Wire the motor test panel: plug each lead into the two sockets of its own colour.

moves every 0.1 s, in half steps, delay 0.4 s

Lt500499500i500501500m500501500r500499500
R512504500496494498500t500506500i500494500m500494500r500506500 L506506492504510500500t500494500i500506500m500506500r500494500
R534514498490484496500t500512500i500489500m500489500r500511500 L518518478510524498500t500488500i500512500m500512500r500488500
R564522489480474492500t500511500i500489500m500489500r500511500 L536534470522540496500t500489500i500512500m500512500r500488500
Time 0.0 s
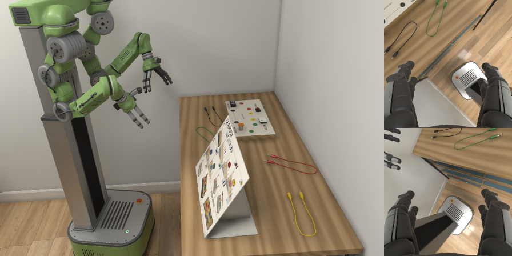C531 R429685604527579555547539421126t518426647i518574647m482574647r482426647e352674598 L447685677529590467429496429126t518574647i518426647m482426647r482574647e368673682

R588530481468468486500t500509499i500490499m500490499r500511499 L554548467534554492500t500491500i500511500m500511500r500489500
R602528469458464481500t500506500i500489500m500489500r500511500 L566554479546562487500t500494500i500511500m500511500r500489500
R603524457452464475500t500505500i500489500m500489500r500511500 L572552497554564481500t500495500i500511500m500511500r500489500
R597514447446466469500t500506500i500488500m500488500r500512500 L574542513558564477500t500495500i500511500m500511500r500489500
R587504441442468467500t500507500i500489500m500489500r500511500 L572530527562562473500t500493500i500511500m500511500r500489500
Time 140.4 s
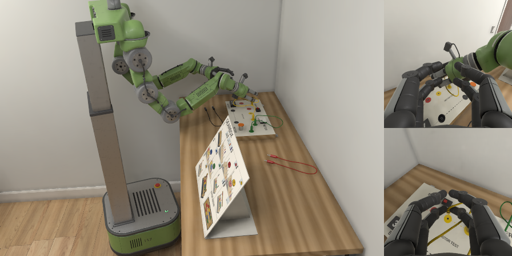C531 R575709684571557541552497415003t518491647i518509647m482510646r482490647e463700632 L543684691580509441441500419022t519519646i518481646m482481647r482519647e419699718

R498512500
R498512500
R498510500
hold
Rm500497500
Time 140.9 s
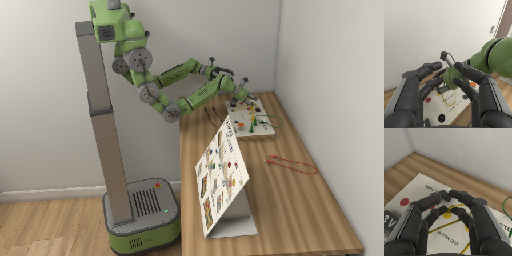C531 R575718684568564536553492415003t518491647i518509647m482510646r482491647e464700633 L543684691580509441441500419022t519519646i518481646m482481647r482519647e419699718

hold
hold
R498498498
R498490500
R500472504
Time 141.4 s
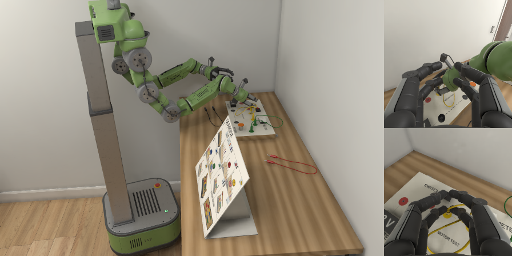C531 R574719684568564536553491415003t518491647i518509647m482510646r482491646e463700633 L543684691580509441441500419022t519519646i518481646m482481647r482519647e419699718

R504450508
R506442510e526492512 Le502498500
R506446510
R504460508
R504468506m500496498
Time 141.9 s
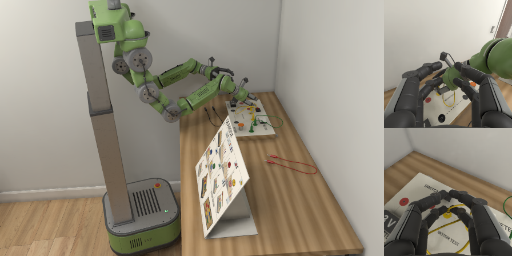C531 R575717684568564536553492415003t518491647i518509647m482510647r482490646e464700634 L544684691580509441441500419022t519519646i518481646m482481647r482519647e419699718

R502484504
hold
hold
hold
R496510494502500502500
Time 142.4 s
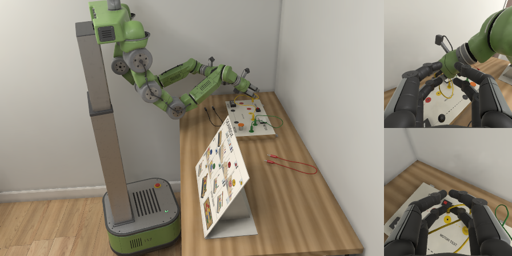C531 R577705686568564536552491415003t518491647i518509647m482510647r482490646e469697636 L543684691580509441441500419022t519519646i518481646m482481647r482519647e419699718

R494526490504500506500
R492538486506500508500
R492540486506500508500
R492538488506500506500
R494532492504500504500m500497498
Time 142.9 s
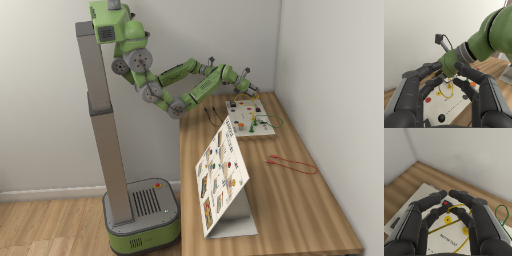C531 R576706686567565536553493415003t518491647i518509647m482509647r482490647e470697636 L543684691580509441441500419022t519519646i518481646m482481647r482519647e419699718

R496522496
R498514498
R498506500m500497499
hold
hold
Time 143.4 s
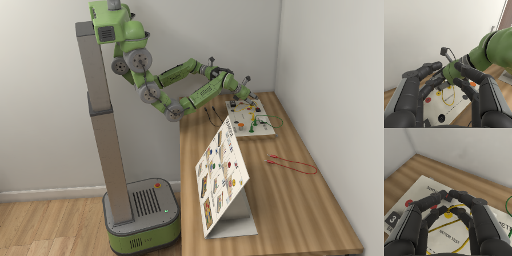C531 R575716683563567539553500415003t518491647i518509647m482509646r482490647e467699634 L543684691580509441441500419022t519519646i518481646m482481647r482519647e419699718

hold
hold
R498502500
R498506500
R498508500
R498508500
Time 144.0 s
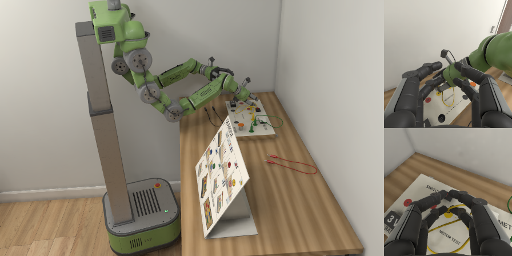C531 R575717683563567539553500415003t518491647i518509647m482510646r482490647e466700633 L543684691580509441441500419022t519519646i518481646m482481647r482519647e419699718

R498508500
R498506500m500496500
R498504498
R498502498
Rr500503500
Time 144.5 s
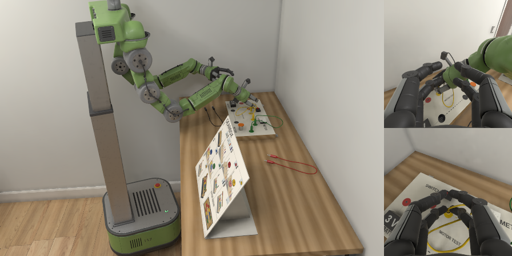C531 R575719683563567539553500415003t518491647i518509647m482510646r482490647e466700633 L543684691580509441441500419022t519519646i518481646m482481647r482519647e419699718

hold
hold
R498506500m500497498r500504499
R496510498
R496514498r500504498
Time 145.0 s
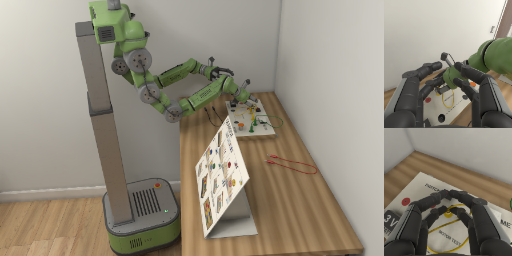C531 R575719683564566539553500415003t518491647i518509647m482509647r482490647e466700633 L543684691580509441441500419022t519519646i518481646m482481647r482519647e419699718

R498516498
R498520498m500497499
R498518498
R498520496
R498522496
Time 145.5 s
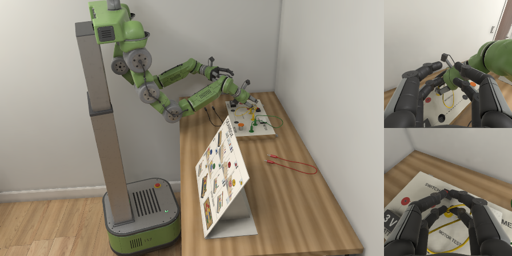C531 R575721683564566539553500415003t518491647i518509647m482509646r482491647e465700633 L543684691580509441441500419022t519519646i518481646m482481647r482519647e419699718

hold
hold
R496524498
R496526498
hold
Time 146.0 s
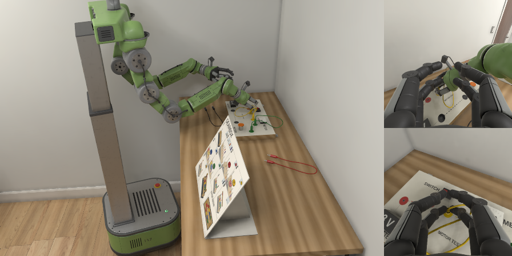C531 R575722683564566540553500415003t518491647i518509647m482509646r482491646e465701633 L543684691580509441441500419022t519519646i518481646m482481647r482519647e419699718

R496524496
Rm500497500
hold
R496516496t500497500i500503500m500501500r500500499
R496508498t500491500i500509500m500507500r500494500
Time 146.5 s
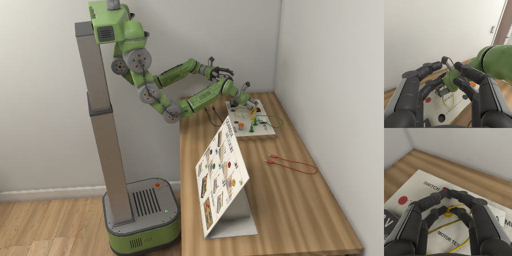C531 R575723683564566540553500415003t518491647i518509647m482510646r482490646e465701633 L543684691580509441441500419022t519519646i518481646m482481647r482519647e419699718

R498500500500500500500t500490500i500509500m500510500r500491500
Rt500493500i500507500m500510500r500491500
Rm500508500r500494500
R496496500m500506500r500498500
R496494500
R490488494
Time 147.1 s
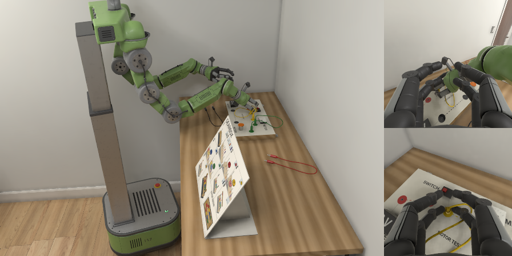C531 R575723683564566539553500415019t518482647i518517646m482516646r482484646e465701633 L544685691580509441441500419022t519519646i518481646m482481647r482519647e419699718

R482478488m500501500
R474468484m500499500
R468462480m500497500
R466460478
R466462480m500497500
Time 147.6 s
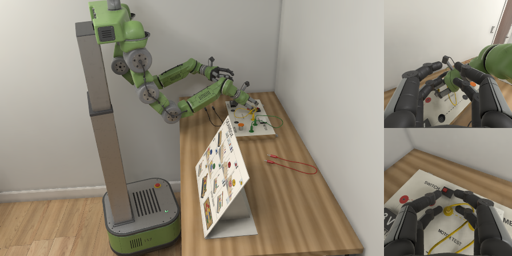C531 R574722682564566540553500415022t518481647i518519647m482523646r482480646e464701632 L543684691580509441441500419022t519519646i518481646m482481647r482519647e419699718

R472468484
R480478488
R490486494
hold
R498498500
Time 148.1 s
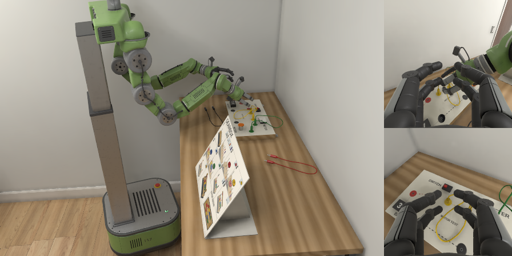C531 R565712677564566540553500415022t518481647i518519647m482520646r482480646e459702630 L543684691580509441441500419022t519519646i518481646m482481647r482519647e419699718

hold
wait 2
R502502478500506504500 L502504512502496506500t500506500i500494500m500494500r500506500
R507506452500512508500 L504512528506490514500
R515508420500522516500 L509522544512482526500
R521510398500530522500 L511530556516472538500r500503500
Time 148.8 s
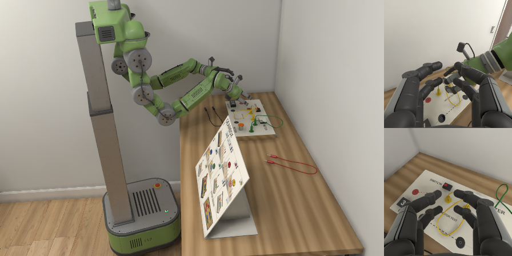C531 R564710676564566540553500415022t518481647i518519647m482519646r482480646e458702629 L544684691580509441441500419022t519519646i518481646m482481647r482519647e419699718

R523508386500536528500 L511532564519462542500
R523508384500538532500 L509530568518456540500m500499500
R525506384500540534500 L507524564514456530500
R525506386500542536500 L505516556512460520500
R523506388500542536500 L503510542508472512500
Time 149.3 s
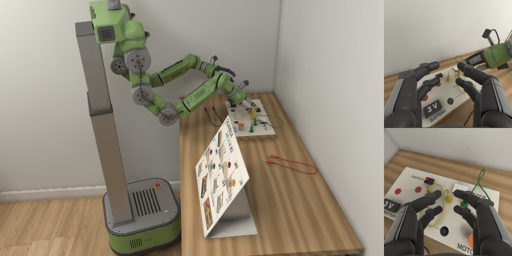C531 R567712658561574529536506407022t518481647i518519647m482519646r482480646e460701627 L546690701584532456455496411034t519525646i518475646m482476647r482525647e421696718

R523506390500542536500 L502506528504482506500
R523508392500540536500 L500502512
R521510394500540536500
R521514396498540536500
R521520402498538534500
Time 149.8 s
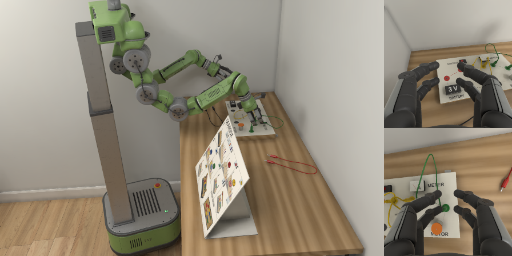C531 R574715626541590511497513401022t518481647i518519647m482519646r482481646e476692621 L548696717584552488486499401034t519525646i518475647m482475647r482525647e423692717

R519524414498532530500
R515526430498526524500 L498498502
R507522454496518516500
R502518474496510508500
R500510490498504502500
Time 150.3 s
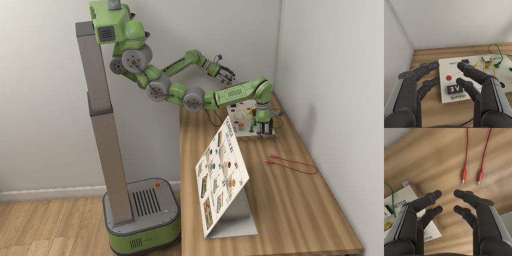C531 R579719601514599502462508408022t518481647i518519647m482519646r482481646e495674611 L548696717584553490488500401034t519525646i518475647m482475647r482525647e423692717

hold
hold
hold
hold
hold
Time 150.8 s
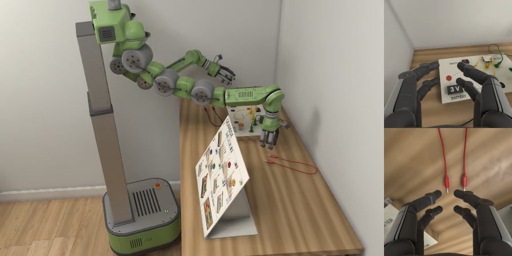C531 R581725589499600500448500415022t518481647i518519647m482519646r482481646e505663605 L548696718584553490488500401034t519525646i518475647m482475647r482525647e423692717

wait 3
R496518502500498500500
R496538504500496500500
R496554502500494500500
R498554502500494500500
R496542500
R496524502
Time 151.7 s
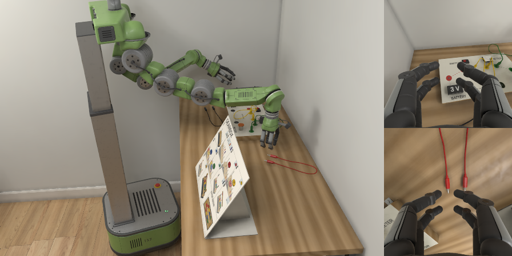C531 R581727589500600500448500414022t518481647i518519647m482519646r482481646e505664606 L548696718585553490488500401034t519525646i518475647m482475647r482525647e424692717

R496508502498500498500
hold
hold
Rt500503500i500498500m500498500r500502500
Rt500505500i500495500m500496500r500504500
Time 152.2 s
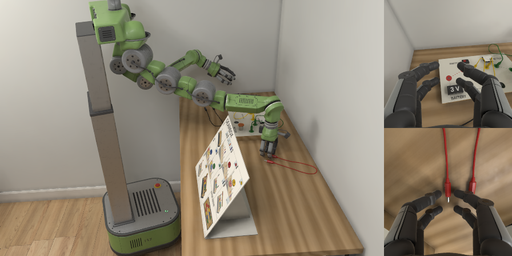C531 R581739589499600500451500413022t518481647i518519647m482519646r482481646e506664605 L548696718584553490488500401034t519525646i518475647m482475647r482525647e424692717

R496498500
Rt500505500i500495500m500496500r500504500
Rt500505500i500495500m500496500r500504500
Rt500505500i500495500m500496500r500504500
Rt500501500i500499500m500496500r500504500
Rm500496500r500504500
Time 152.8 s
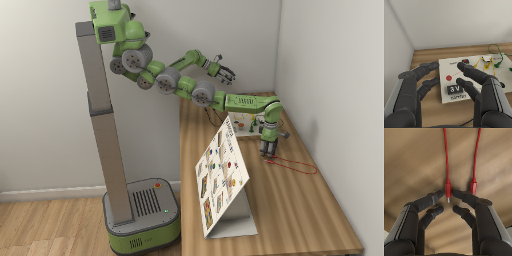C531 R581739589500600500451500413015t518485647i518516646m482516646r482483646e506665606 L548696718584553490488500401034t519525646i518475647m482475647r482525647e424692717

Rt500499499i500500499m500496500r500504500
Rm500496500r500504500
Rm500495500r500504500
Rr500504500
Rt500501499i500498499m500498499r500501499
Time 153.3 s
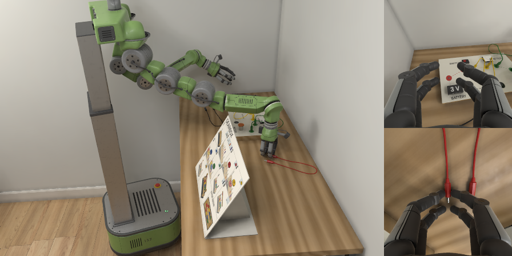C531 R581739589500600500451500413009t518488647i518513647m482511646r482489646e506665606 L548696718585553490488500401034t519525646i518475647m482475647r482525647e424692717

Rt500506498i500491497m500492496r500508496
Rt500510496i500485494m500486493r500514493
Rt500511495i500484493m500485492r500515492
Rt500510496r500515493
hold
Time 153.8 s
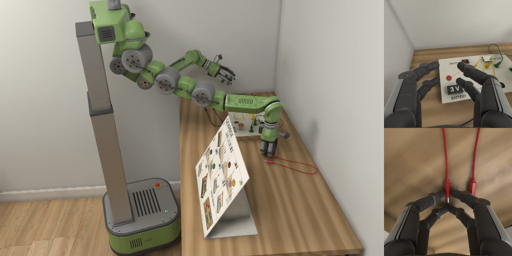C531 R581739589500600500451500413010t518487646i518513646m482507647r482493647e506665606 L548696718585553490488500401034t519525646i518475647m482475647r482525647e424692717

hold
R498490502m500486493r500514493 L496492502
R498478500 L496482502
R506454494502500498500 L498472502500498502500
R516430486502500496500 L498468502
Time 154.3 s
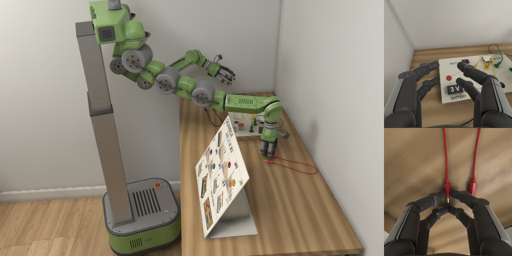C531 R581739589500600500451500413006t518489646i518511646m482505645r482494645e506665606 L548696718584553490488500401034t519525646i518475647m482475647r482525647e424692717

R530408480504500492500 L496470500
R534394474506498488500 L496480500
R536384472508496484500
R532384474508496482500e508452474 L498496502
R528384476508494480500e502462476
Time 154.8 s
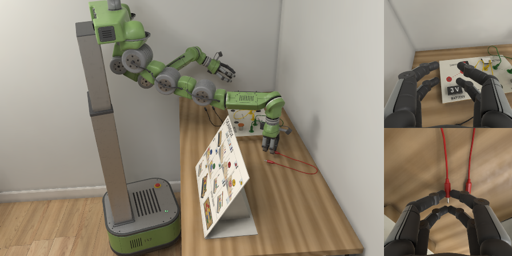C531 R583731588501600501451501413006t518489646i518511646m482505645r482494645e507662605 L548691718584553491489500401034t519525646i518475647m482475647r482525647e425690717

R522382478508490476500e500468474
R518380482508488474500e496470474
R514380484506486472500
R510378488504484470500
R506376490504482468500
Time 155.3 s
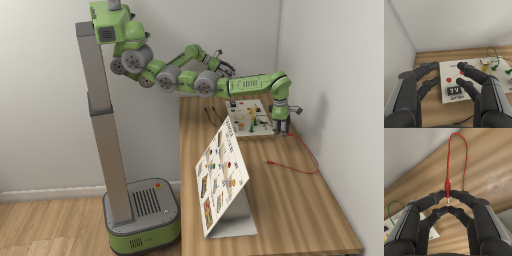C531 R593702581516598507455514412006t518489646i518511646m482505645r482494645e509650598 L548689718584553491489500401034t519525646i518475647m482475647r482525647e426689718

R502372496502480466500
R496370500500478464500
R488366510498474460500
R482364520496472460500e488490486 Le502498500
R476366534492470460500
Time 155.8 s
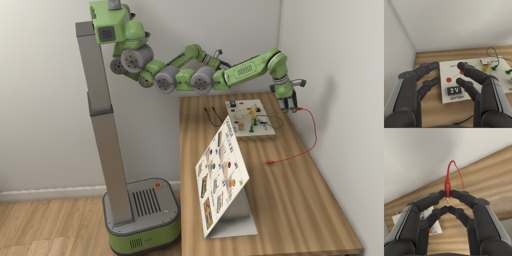C531 R598669576540590516474528408006t518489646i518511646m482505645r482494645e507643593 L548689718584553491489500401034t519525646i518475647m482475647r482525647e426689718

R471370546489468458500
R465382564488466460500
R461394582488464464500
R459408605488462468500
R457426619490462472500
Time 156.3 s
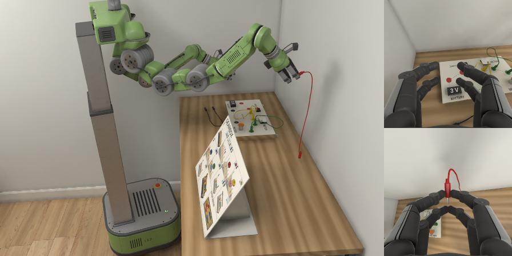C531 R596634580564572525507527404006t518489646i518511646m482505645r482494645e503638589 L548689718584553491489500401034t519525646i518475647m482475647r482525647e426689718

R458446631492464476500e506510540 Le502498500
R460462637496464482500e511514548 Le502496500
R464480642498466488500e511512556 Le502496500
R464490644500468492500e509512562 Le502496500
R466502644500468498500e507512566
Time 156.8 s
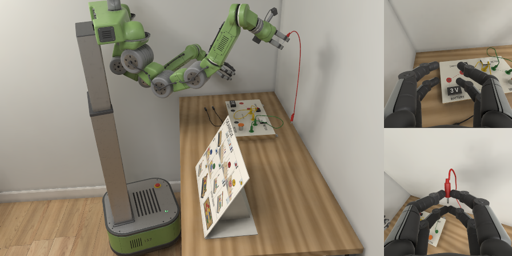C531 R587607604574553541543508410006t518489646i518511646m482505645r482494645e500637594 L548689718584553491489500401034t519525646i518475647m482475647r482525647e426689718

R468510644500468500500
R472514644500470500500
R474518642500470500500
R474520642500470500500
R478524638502470502500
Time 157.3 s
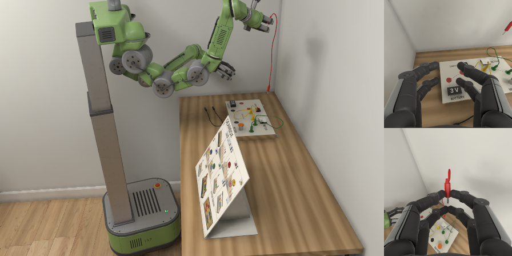C531 R577602641564547560568500427006t518489646i518511646m482505645r482494645e502641609 L548689718584553491489500401034t519525646i518475647m482475647r482525647e426688717

R484526628502472502500
R487524614500476500500
R489518590500482498500
R493514564502488500500
R494506532502494500500
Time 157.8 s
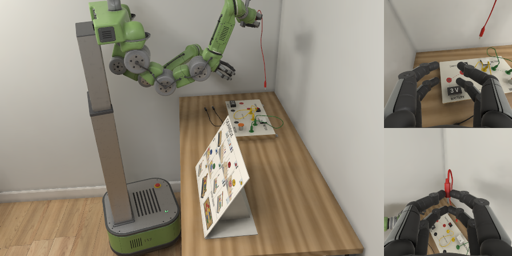C531 R571607679546547575586500448006t518489646i518511646m482505645r482494645e503643628 L548689718584553491489500401034t519525646i518475647m482475647r482525647e426688717

hold
R496498498
hold
hold
R498498500
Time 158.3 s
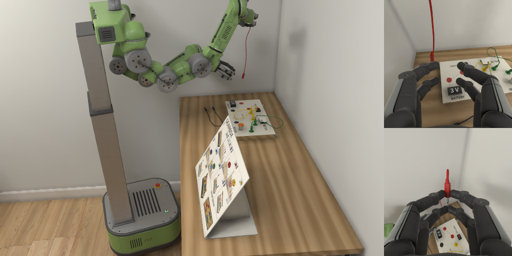C531 R569612701534547581592500461006t518489646i518511646m482505645r482494645e503644639 L548689718584553491489500401034t519525646i518475647m482475647r482525647e425688717

hold
R498498498
hold
hold
hold
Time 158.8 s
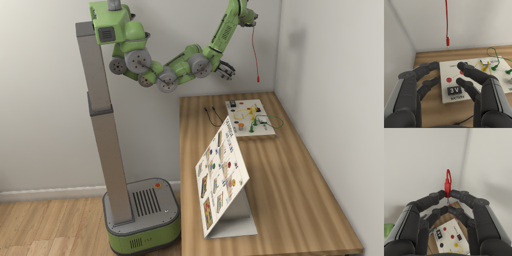C531 R568612701534547582592500461006t518489646i518511646m482505645r482494645e503644639 L548689718584553491489500401034t519525646i518475647m482475647r482525647e426688717

hold
hold
hold
hold
hold
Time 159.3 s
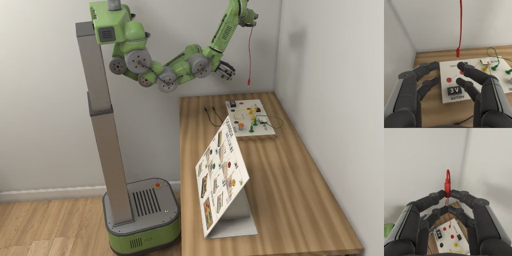C531 R569612701534547582592500461006t518489646i518511646m482505645r482494645e503644638 L548689718584553491489500401034t519525646i518475647m482475647r482525647e426688717

hold
hold
hold
hold
hold
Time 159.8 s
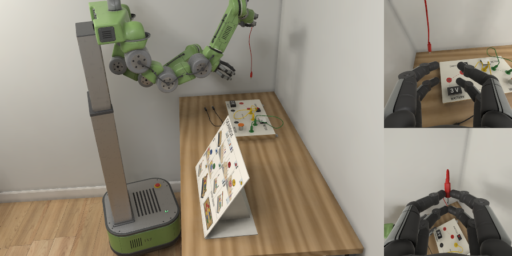C531 R569612701534547582592500461006t518489646i518511646m482505645r482494645e503644639 L548689718584553491489500401034t519525646i518475647m482475647r482525647e426688717

hold
hold
hold
hold
hold
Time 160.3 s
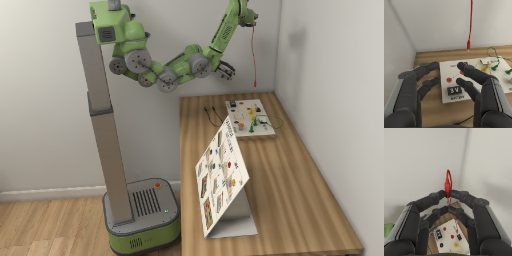C531 R569612701534547582592500461006t518489646i518511646m482505645r482494645e503644638 L548689718584553491489500401034t519525646i518475647m482475647r482525647e426688717

hold
hold
hold
hold
hold
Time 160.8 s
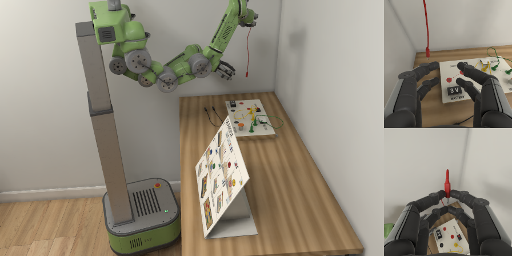C531 R569612701534547582592500461006t518489646i518511646m482505645r482494645e503644639 L548689718584553491489500401034t519525646i518475647m482475647r482525647e426688717

hold
hold
hold
hold
hold
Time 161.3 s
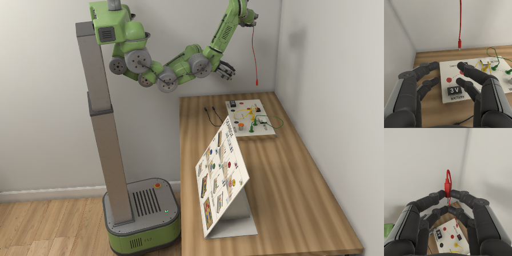C531 R569612701534547582592500461006t518489646i518511646m482505645r482494645e503644638 L548689718584553491489500401034t519525646i518475647m482475647r482525647e426688717

hold
hold
hold
hold
hold
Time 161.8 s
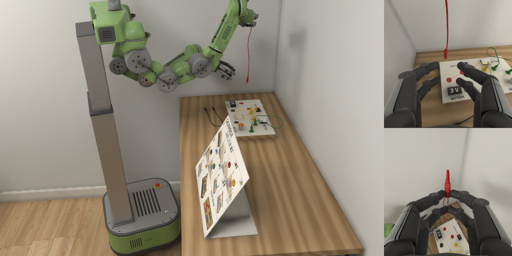C531 R569612701534547582592500461006t518489646i518511646m482505645r482494645e503644639 L548689718584553491489500401034t519525646i518475647m482475647r482525647e426688717

hold
hold
hold
hold
hold
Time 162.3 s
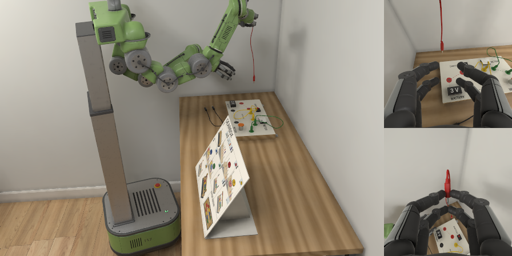C531 R569612701534547582592500461006t518489646i518511646m482505645r482494645e503644638 L548689718584553491489500401034t519525646i518475647m482475647r482525647e426688717

hold
R500504506 L506512496t500505500i500495500m500496500r500504500
R506512512 L516528494498500500500t500508500i500492500m500492500r500508500
R512524520 L524540492496500502500
R514536524 L528548490494500502500
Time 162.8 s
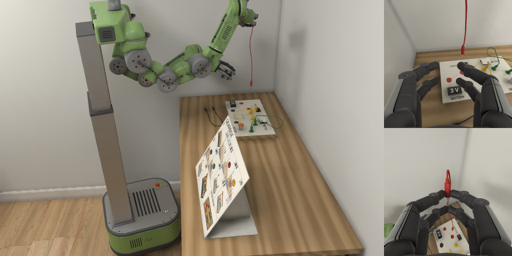C531 R569612701534547582592500461006t518489646i518511646m482505645r482494645e503644638 L548689718584553491489500401034t519525646i518475647m482475647r482525647e426688717

R508550516 L532550488494500500500
R500562506 L530552488496500502500
R496568500 L530550488496500502500
R496568498 L528550488494500502500
R496564498 L528548488
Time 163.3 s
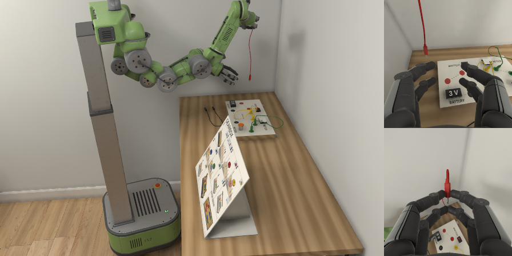C531 R571617705534547581592500461006t518489646i518511646m482505645r482494645e503647640 L553697716583554489489497401049t519533646i518468647m482468647r482533647e428689717

R498556500 L526544490496500500500
R498544500 L520534492496500500500
R498530500 L514524494496500500500
R496514500 L506512496
hold
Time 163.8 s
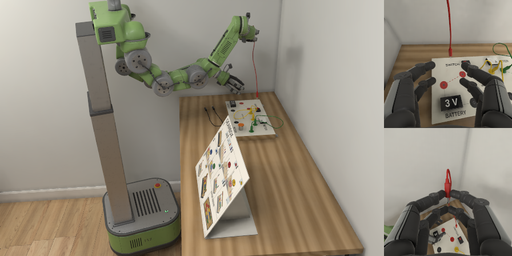C531 R572634705534547582592500461006t518489646i518511646m482505645r482494645e498660639 L562711713582555487489493401050t519533646i518467647m482467647r482533647e434691717

R496498500
hold
Rt500510495i500486494
hold
L498498502
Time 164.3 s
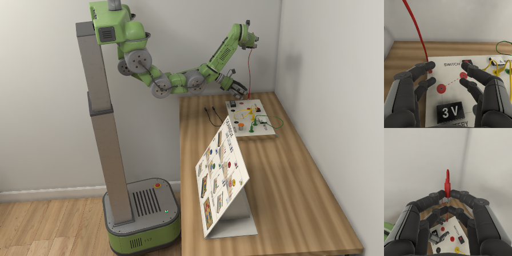C531 R572642705534547582592500461006t518489646i518511646m482505645r482494645e496665639 L566717711582555485489490401050t519533646i518467647m482467647r482533647e437691717

L498498520504500498500
L499498542510500496500
L499500552514500494500
L497500550512500494500
L496500534508500498500
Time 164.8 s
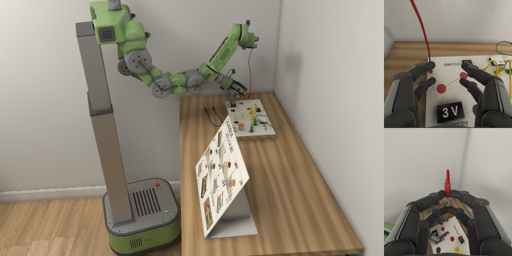C531 R572642705534547582592500461006t518489645i518511646m482505645r482494645e496665639 L566717711582555485489490401050t519533646i518467647m482467647r482533647e437691717

hold
hold
hold
hold
hold
